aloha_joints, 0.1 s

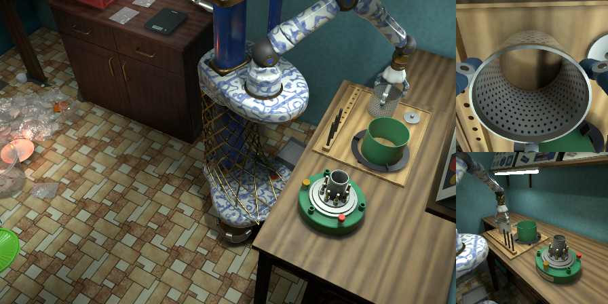R joints -64 48 -14 85 14 48 54, 368 439 108, 0 0 -100, 99 -16 0, 111, tips 0 -65 147, 54 31 147, -56 32 147. Torso joints 587. Base. Camera 1014 -939 1340, -51 40 -76, 62 78 0
[-1.121, 0.837, -0.249, 1.487, 0.250, 0.846, 0.947, 0.78, 0.000, -0.065, 0.147, 0.054, 0.031, 0.147, -0.056, 0.032, 0.147, 0.587, 0.000, 0.000, 0.000]

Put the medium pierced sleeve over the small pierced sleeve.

[-1.123, 0.814, -0.252, 1.497, 0.245, 0.859, 0.948, 0.67, 0.000, -0.048, 0.148, 0.032, 0.019, 0.147, -0.034, 0.020, 0.147, 0.587, 0.000, 0.000, 0.000]
